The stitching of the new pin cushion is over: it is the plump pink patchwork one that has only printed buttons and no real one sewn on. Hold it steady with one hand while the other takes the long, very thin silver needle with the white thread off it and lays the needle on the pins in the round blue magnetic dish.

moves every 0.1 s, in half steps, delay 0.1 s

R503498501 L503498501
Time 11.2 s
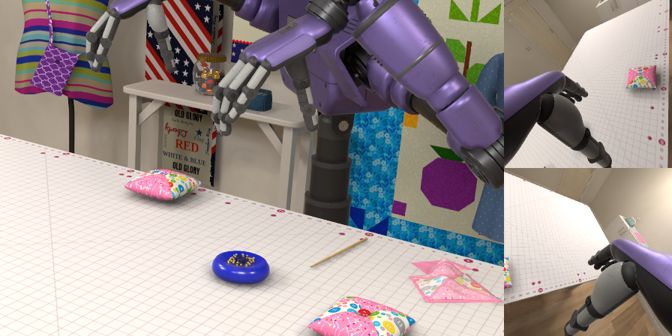C518 R429602777500600500403500475168t526482716i537682718m507683719r478684713l451681680e433542903 L516606657500600500597500526168t526519716i537318718m507317719r478316713l451319680e640610644

R503498501
L503498501i499500500m500505500
Li496500500m500534495r500523502l501506503
Li493500499m501582469r500568488l504547512
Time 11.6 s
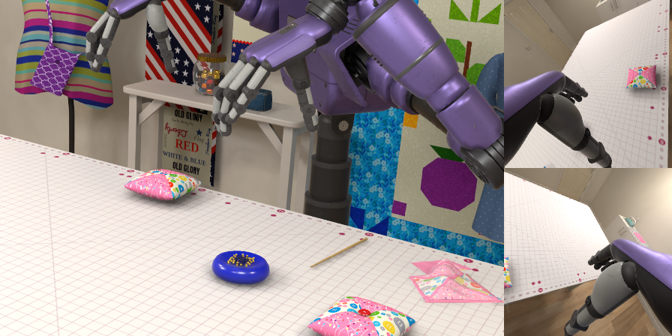C518 R428602777500600500403500475168t526482716i537682718m507683719r478684713l451681680e433542903 L516606657500600500597500526168t526518716i537318718m507318719r478316713l451319680e640610644

Li492500499m503594428r503604443l511596488
Li494500499m504562423r505583413l512601437
Li497500500m503521448r503537423l506557420
Lm501502483r501505462l502512443
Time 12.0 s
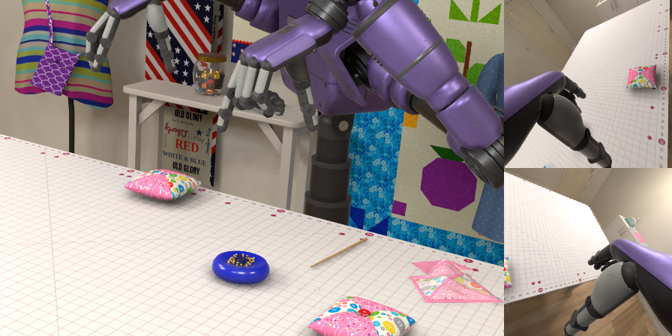C518 R428602777500600500403500475168t526482716i537682718m507683719r478684713l451681680e433542903 L516606657500600500597500526122t526519716i527318717m510423641r482430639l462432643e640610644

Lm500500494r500499489l501499482
Lr501500497l501500496
Re500496504 Lr500499498l501498496
Re510470508
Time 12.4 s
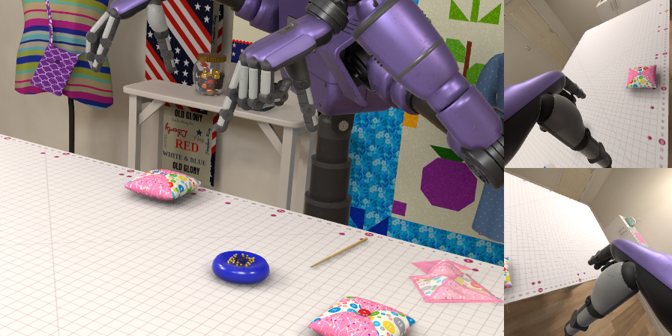C518 R429602777500600500403500475168t526482716i537682718m507683719r478684713l451681680e433542903 L516606657500600500597500526122t526519716i527318718m511423630r483430617l463434608e640610644

Re515458510 Ll500499498
Re518456510 Ll500500499
Re520456509
Re521456508
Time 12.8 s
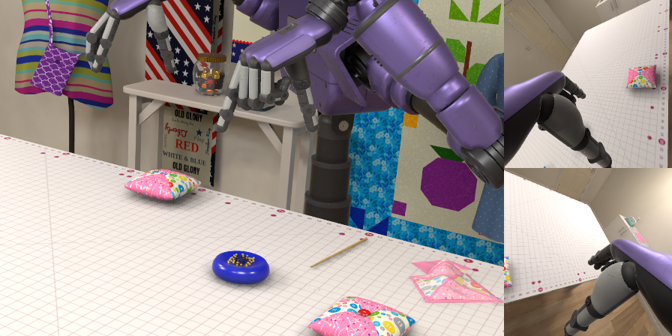C518 R429602777500600501403500474168t526481716i537682718m507683719r478684713l451681680e437531905 L516606657500600500597500526122t526519716i527318718m511423630r482429616l462432605e640610644

Re522456506
Re524458502
Re526460501
Re527462498
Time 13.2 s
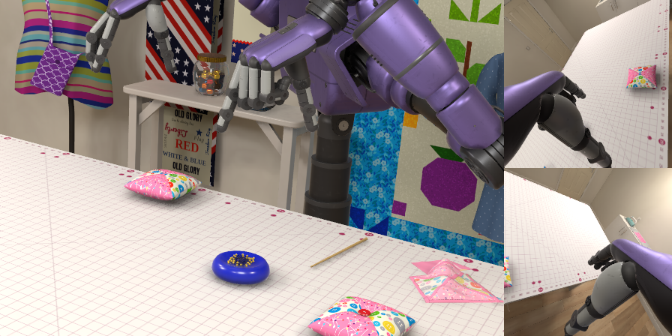C518 R429602777501600501403501474168t526481716i537682718m507683719r478684713l451681680e444518907 L516606657500600500597500526122t526519716i527318718m511423630r482429616l462432605e640610644

Re527462495
Re528462493
Re530464492
Re531468489
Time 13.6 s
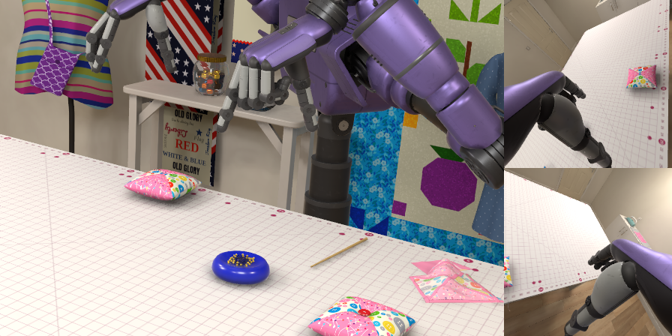C518 R429602777501600501403501474168t526481716i537682718m507683719r478684713l451681680e452507907 L516606657500600500597500526122t526519716i527318718m511423630r482429616l462432605e640610644

Re534468487
Re535468484
Re534470482
Re534472480
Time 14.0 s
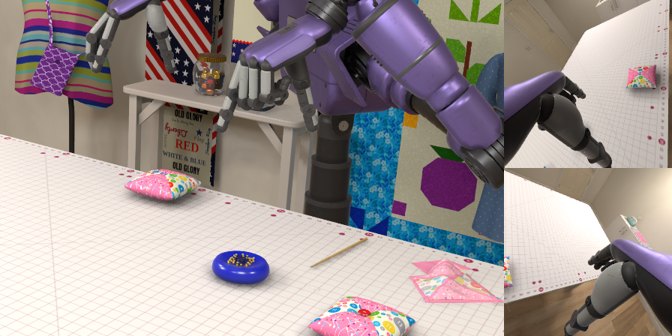C518 R429602777501600500403501474168t526481716i537682718m507683719r478684713l451681680e462496906 L516606657501600500597500526122t526519716i527318718m511423630r482429616l462432605e640610644

Re535476477
Re537478476
Re537478473
Re536480471
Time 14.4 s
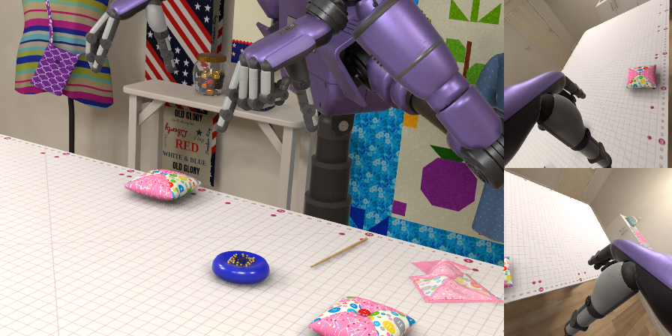C518 R428602777501600500403501474168t526481716i537682718m507683719r478684713l451681680e474487904 L516606657501600500597500526122t526519716i527318718m511423630r482429616l462432605e640610644

Re535482470
Re536486467
Re536488467
Re535490465
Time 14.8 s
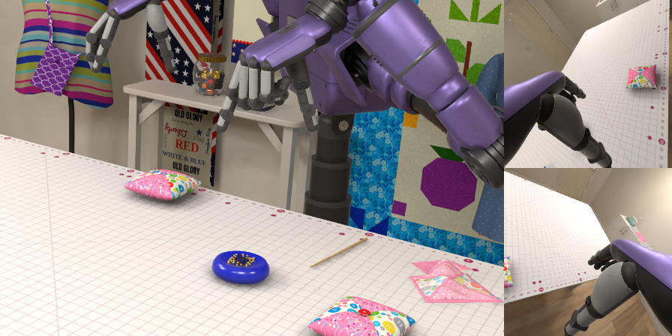C518 R429602777501600500403501474168t526481716i537682718m507683719r478684713l451681680e485480899 L516606657501600500597500526122t526519716i527318718m511423630r482429616l462432605e640610644

Re534492463
Re533494462
Re533498462
Re530500461
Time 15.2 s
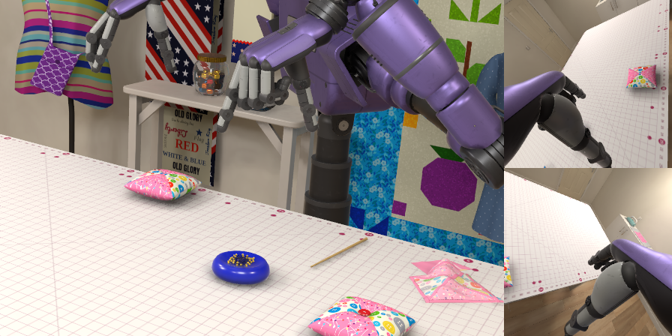C518 R429602778501600500403501474168t526481716i537682718m507683719r478684713l451681680e497475894 L516606657501600500597500526122t526519716i527318718m511423630r482429616l462432605e640610644

Re528502460
Re527502459
Re525506460
Re525508460
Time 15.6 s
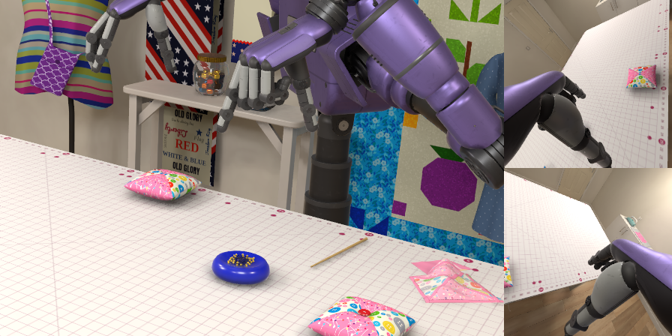C518 R429602777501600500403501474168t526481716i537682718m507683719r478684713l451681680e509472889 L516606657501600500597500526122t526519716i527318718m511423630r482429616l462432605e640610644

Re522510459
R503496498499498503500t500508501i500492501m500492500r500492500l500494503 L502498503t500492502i500508502
R504498495498496504500t500511501i500488501m500488500r500488500l500491505 L500498507500498500500t500488502i500511502
R506504490495490503500t500512501i500487500m500488500r500488500l500493504e454512502 L492500514498496501500t500489501i500511501
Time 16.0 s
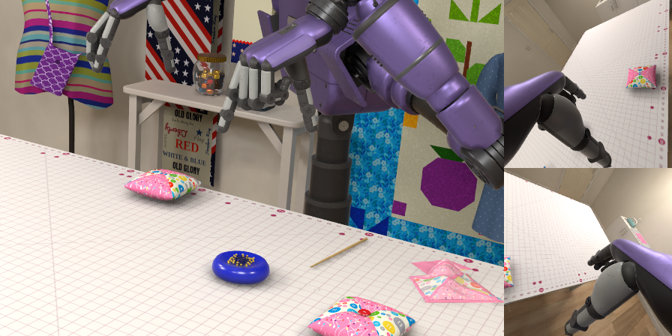C518 R429602777501600500404501473168t526484717i537680719m507681719r478682713l451679681e517472884 L516606657500600500597500526119t526517717i527321718m511423630r482429616l462432605e640610644

R509508483495482503500t500513500i500489500m500488500r500488500l500495502e429516517 L486504520497492499500t500489500i500512500
R507510477492476502500t500513500i500488500m500488500r500488500l501491504e415520525 L482508525496490498500t499491500i499511500
R506514471488470503500t500512500i500488500m500488500r500488500l500488505e408522529 L478510529496488498500t500490500i500511500
R508516467486468504500t500512500i500489500m500488500r500488500l500488503e402526531 L477508532496488498500t500490500i500511500
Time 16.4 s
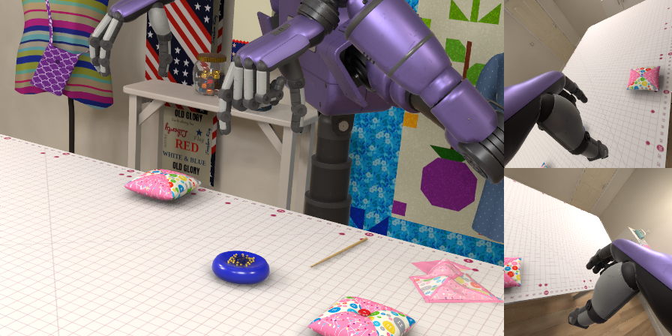C518 R429604772498600495409496458131t527504718i537660719m507662719r478662713l452664688e511472888 L513608662502600498595499533092t526500718i526339720m511423630r482429616l462432605e638607642

R511516468485468502500t500512500i500488500m500488500r500488500l500489502e399532530 L477508532496488498500t500490500i500511500
R510516471487468501500t500511500i500488500m500488500r500488500l500489500e401538529 L477510532497488499500t500490500i500511500
R509516469487468501500t500510500i500488500m500488500r500488500l500488500e397544526 L477512532497490499500t500491500i500511500
R509518469485470502500t500510500i500488500m500488500r500488500l500488500e394550526 L477512532499490498500t500491500i500511500
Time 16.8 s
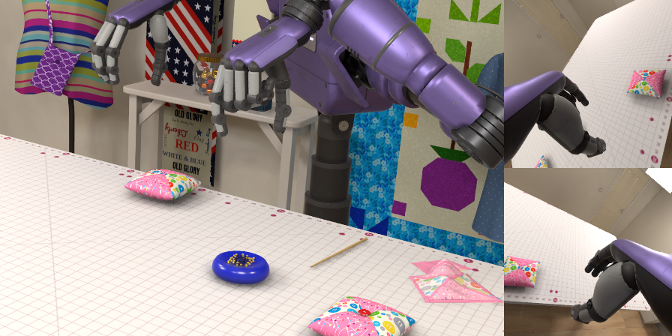C518 R431607765498599487421490439104t527517718i537646719m507648719r478648713l452650691e497475896 L508610668504600496591499541075t526488718i526352720m511423630r482429616l462432605e632598639

R508520470485470502500t500510500i500488500m500488500r500488500l500487500e390558526 L477510532499488498500t500491500i500512500
R509522472487468501500t500509500i500488500m500488500r500488500l500488500e382568528 L479512531496488498500t500491500i500512500
R509522472487468501500t500509500i500488500m500488500r500488500l500488500e375580532 L478512529496488498500t500491500i500512500
R509524472484470500500t500509500i500488500m500488500r500488500l500495500e375590532 L477514532496490498500t500490500i500513500
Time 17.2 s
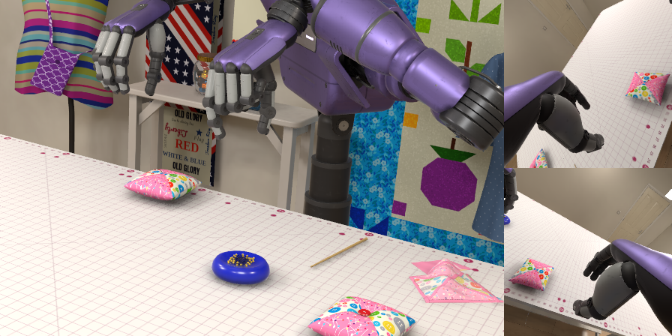C518 R433612757500598479439483422076t526529718i537630719m507632719r478633713l452633691e480483902 L502613674506600494586498550055t526477718i527367720m511423630r482429616l462432605e624588636

R507526473484468500500t500510500i500495500m500490500r500495500l500495500e385596526 L477514532496490498500t500490500i500513500
R510528473486468499500t500510500i500496500m500495500r500495500l500496500e408586510 L478514529499488498500t500489500i500513500
R506528471486470499500t500502500i500497500m500499500r500497500e465548465 L479514527499488498500t500489500i500513500
R504520467482470501500t500501500i500498500m500499500r500498500e501516434 L480514526496490498500t500487500i500513500
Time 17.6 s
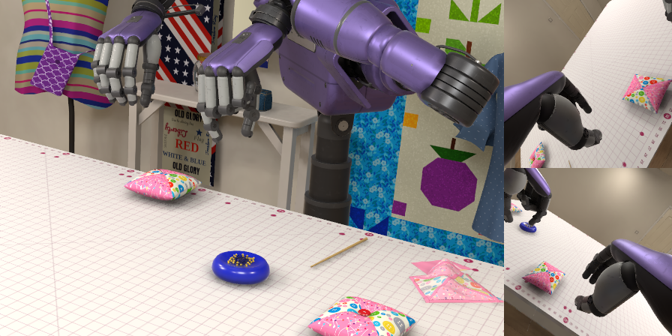C518 R435618750505596471461476411053t527541718i537620720m507619719r478622713l452624691e461497907 L497617681508599492581498559035t526464718i527383720m511424630r482429616l462432605e613576634

R501516471483470503500t500503499i500498499r500499500 L479516527496490498500t500486500i500508500
R499520475486472504500t501514498i500494499m500496499r500499500 L478518529499488498500t500486499i501507499
R499528475488472503500t500501500i500499500m500499500 L479518531499488498500t500487499
R504530472488472503500t500506499i500497499m500498499e450576460 L481518530496490498500t500498499i500504499
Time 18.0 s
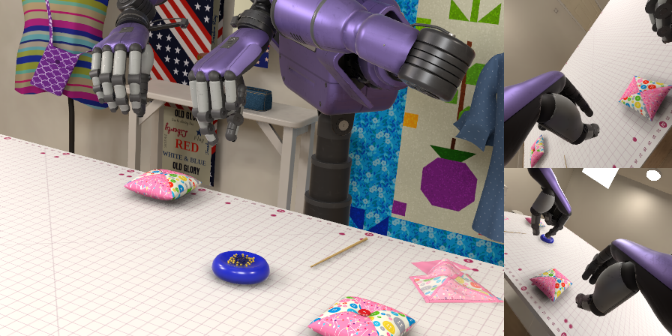C518 R435623742513592462488464408040t527549717i536614719m507617719r478619713l452623691e461500897 L491622687512599491574498567009t526445718i528397720m511423630r482429616l462432605e600564634

R507528473489472504500t499496501i500504500m500501500e439588469 L482518529496490498500t501493498i502512497m500500497r500500496l501500497e416440515
R506528475488470503500i500503501e438596470 L479520531499488498500t500497500i500500501m500501500r500501500l501500500e420434522
R502528476486470504500e438604470 L478518529497488499500t499498501i499497501m500500501r500500501e419428527
R503532473486472504500e442612469 L481522527496488498500t499500501m500500502e416426531
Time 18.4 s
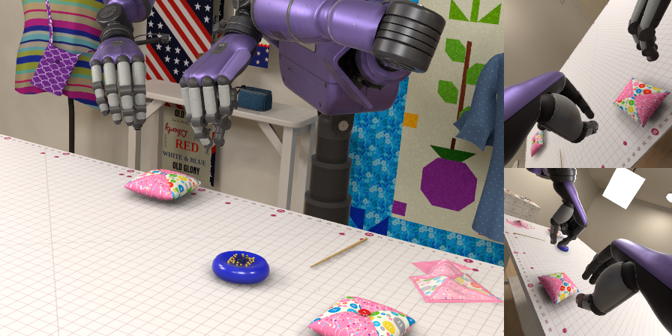C518 R437628736520589459510457410044t526547717i537617719m507617719r478619713l452623691e452514891 L487626693514599490568498573000t527439716i529405718m511424628r482430614l463432603e585552636

R503532473487472501500e446616464 L482522525498488497500t500497499i500503499m500499500r500499500l501500500e420430538
R502530476487472501500e453622460 L480520526498488497500t501488496i502512496m500500495r500499495l500499496e419440536
R502530476488472503500e460626456 L480520526497488499500t500498500i500501500m500501500r500500499l500500499e416450538
R505532476488472503500e470628453 L483524526497490499500t500496499i500502499m500501498r500500498l500500498e419450544
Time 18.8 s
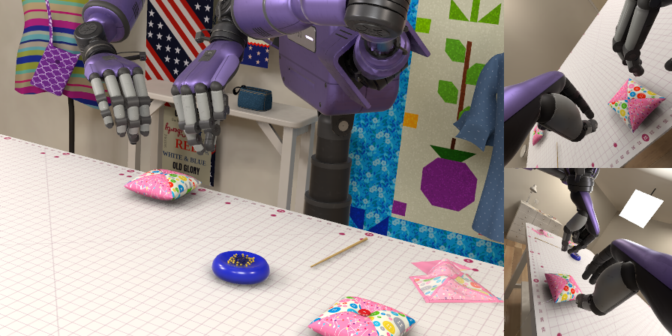C518 R438635730528586457533450420045t526546717i537618720m507617719r478619713l452623691e443534884 L482631698517598489560498580000t527435716i529405718m511423628r483429614l463431603e571537643

R504530479488474503500e478628451 L486522523497490499500t501494499i501504499m500500494r500500495l501499496e426454544
R506526483489480502500e485620451 L488518519499492498500t500503502i499494502m500500502r500500502l501500502
R503520486491484501500e496604454 L490514515499494498500m500500504l500500503
R505514488493488500500e504584460 L494512510500494500500t499506502m500500504r500500504l500500503
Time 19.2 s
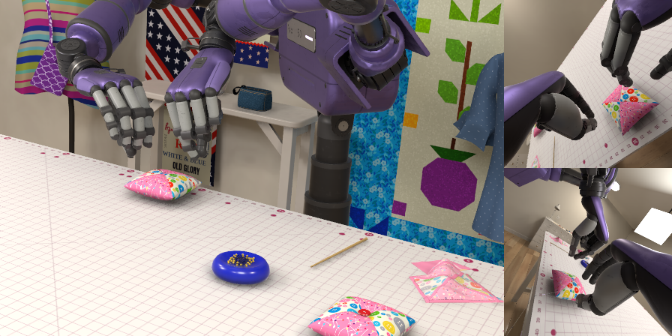C518 R438642725537583458552444435045t526546718i537618720m507617719r478619713l452623691e439555875 L478637703520597488552500585000t527434717i529403719m511424627r483430613l463431602e557527652

R503508493496494500500e503566470 L498506508500496500500m500500501r500500501l500500501
R503504498e500552481 L501502506r500500501
hold
hold
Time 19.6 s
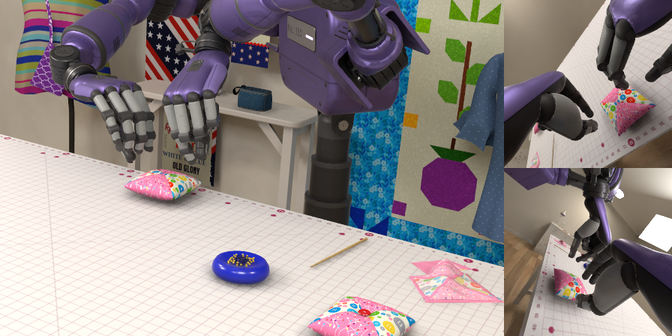C518 R439645724539582458555443439045t526546718i537618720m507617719r478619713l452623691e439564871 L477639705521597488550500587000t526437718i528399720m511424630r483430615l462431604e552526654

hold
hold
hold
hold
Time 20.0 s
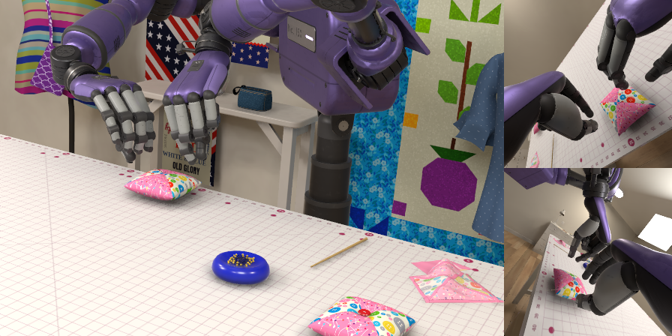C518 R439645724538582457555443439045t526546718i537618720m507617719r478619713l452623691e438564872 L477639705521597488550500586000t526437718i528399720m511424630r483430616l462431604e553526654

R505496501 L504496502
hold
hold
L503498501
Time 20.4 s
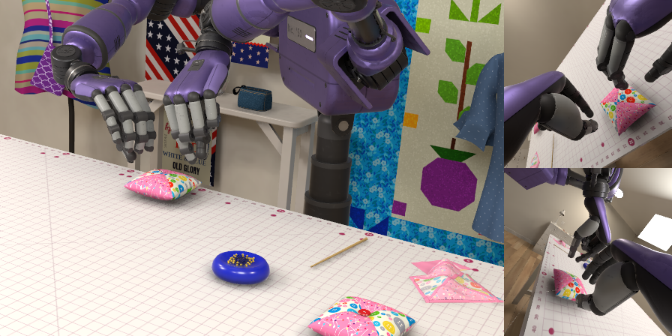C518 R439644724538582457555443439045t526546718i537618720m507617719r478619713l452623691e438563872 L477639705521597488550500586000t526437718i528399720m511424630r483430616l462431604e553526654

hold
R504498502
R509500499 L501500502
R513504495500498500500e503546477 L498502501
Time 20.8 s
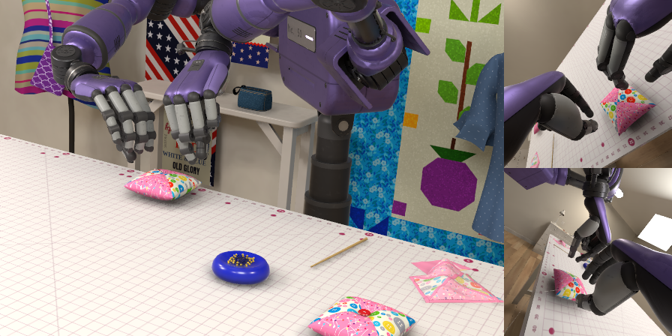C518 R439644724538582457555443439045t526546718i537618720m507617719r478619713l452623691e438563872 L477639705521597488550500586000t526437718i528399720m511424630r483430616l462431604e553526654

R520514490e503560477 L494508501
R527522486500498500500e502566480 L490512503
R527524486e502568476 L488514503
R521530492498498501500e505568476 L488516503
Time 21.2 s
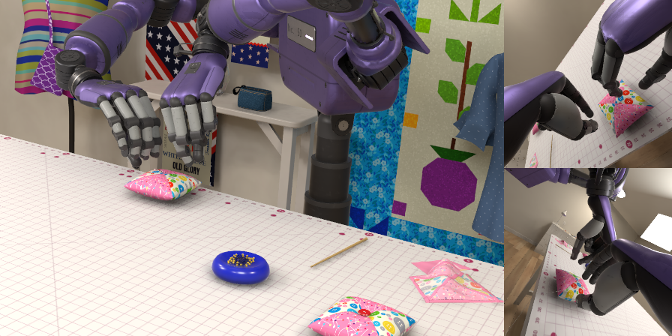C518 R443647721539582458556443440045t526546718i537618720m507617719r478619713l452623691e438568871 L475641705521597488550500586000t526437718i528399720m511424630r483430616l462431604e551526654

R513528495e507556477 L486514504
R506526499e509550472 L486514504
R504516500499500498500 L490510503
R504514502 L494508501
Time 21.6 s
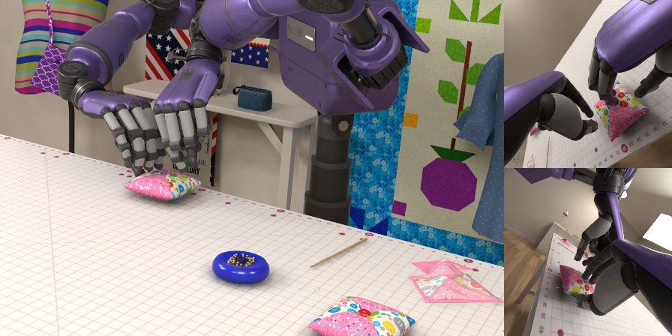C518 R445654720540582458556443441045t526546718i537618720m507617719r478619713l452623691e438574870 L472645705521597488550500586000t526437718i528399720m511424630r483430616l462431604e546527656

R504512502 L497504502
L499502503
R504502502
R503502501
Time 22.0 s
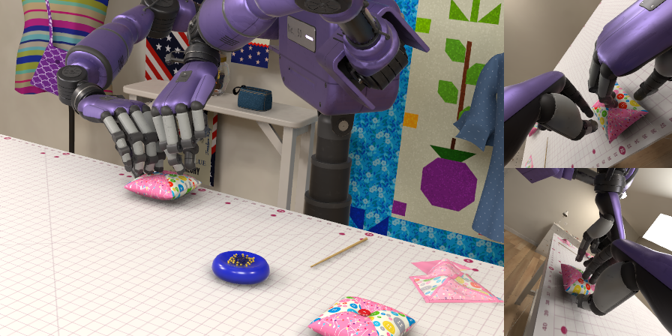C518 R446656720540581458556442441046t526546718i537619720m507617719r478619713l452623691e438577870 L470646705521597488550500586000t526437718i528399720m511424630r483430616l462431604e545528656

Ri500499499m500501501
hold
L501498502
Ri500498499 L498504504
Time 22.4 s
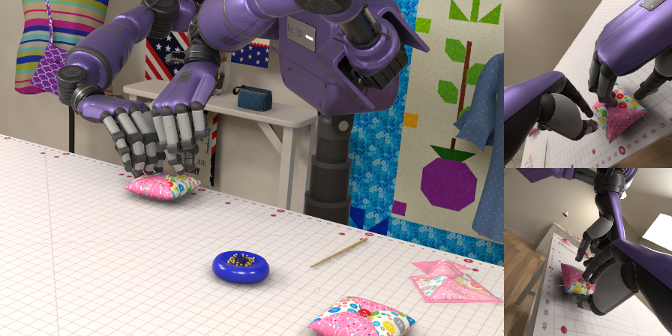C518 R445656720540581458556442441047t526546718i537619719m507618719r478619713l452623691e438577869 L470646705521597488550500586000t526437718i528399720m511424630r483430616l462431604e545528656

Ri500498500 L493512504
Ri500498500m499501500 L493520504
L494526506
Ri500497500 L498524504
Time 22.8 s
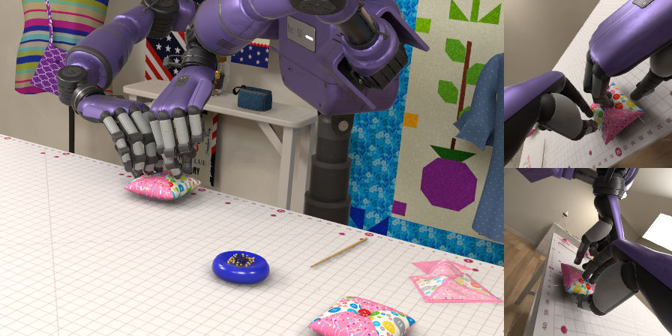C518 R445656720540581458556442441047t526546718i537619719m507618719r478619713l452623691e438577870 L469650706521597488550500586000t526437718i528399720m511424630r483430616l462431604e542529657

L501518502
L501512502
Rm501500500 L501510502
Rm501499500 Lt501500500
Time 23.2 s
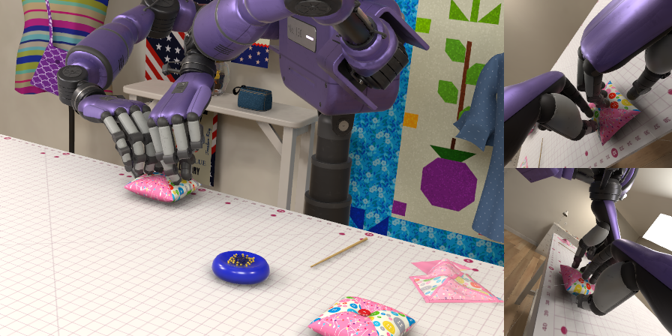C518 R446656720540581458556442441046t526546718i537618720m506619719r478619713l452623691e438577870 L468653706521597488550500587000t525437718i528399720m511424630r483430616l462431604e539530658

Li500499500
hold
Lt502501500
Lt501496500i500503500
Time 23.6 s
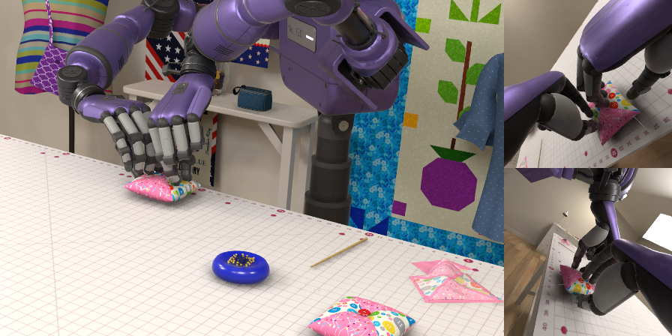C518 R446656720540581458556442441046t526546718i537618720m507618719r478619713l452623691e438577869 L468654706521597488550500587000t525437718i528399720m511424630r483430616l462431604e539530658

Lt501495500i500505500
Lt501495500i501505500
Lt501494500i501506500
Ri501498499 Lt501494500i501507500
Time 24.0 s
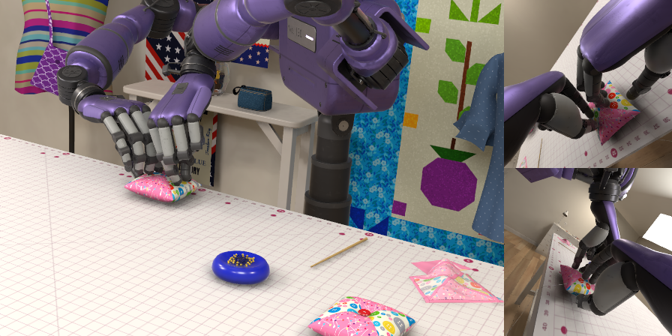C518 R446656720540581458556442441046t526546718i537618720m507618719r478619713l452623691e438577869 L468654706521597488550500587000t525435718i528402720m511424630r483430616l462431604e539530658

Lt501493499i501508499
Lt501496499i501506499
Rm499499500 Lt501495499i501506499m500500499r500500499l501500499
Ri499499500 Lm500500498r500500498l501500498
